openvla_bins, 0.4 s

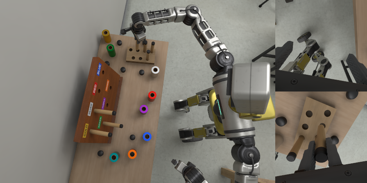R -1 -321 1145, -2 22 97, -48 -86 19, 21. L 240 409 977, 0 23 97, -81 -57 14, 110. Base. Camera 1228, 0 -23 -97

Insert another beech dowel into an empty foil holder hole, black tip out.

123 184 107 142 85 127 23 128 128 128 128 128 128 255 128 128 128
